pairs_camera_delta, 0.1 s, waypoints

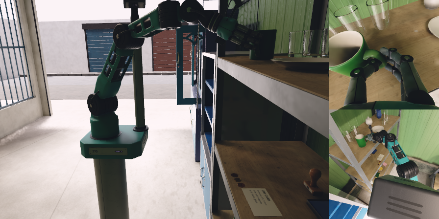R 285 -214 730, 86 48 -18, -38 34 -86, 4, tips 0 -9 121, 19 0 122, 0 10 122, -19 6 123. Camera 458, -2 -96 -27

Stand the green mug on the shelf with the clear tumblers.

position x=+0 y=-2 z=-1 rotation rx=+0.6 ry=+0.0 rz=-0.2 grip=-4 thumb thumb_x=+0 thumb_y=+21 thumb_z=-12 index index_x=+0 index_y=-7 index_z=-4 middle middle_x=+0 middle_y=-14 middle_z=-6 ring ring_x=+0 ring_y=-11 ring_z=-5
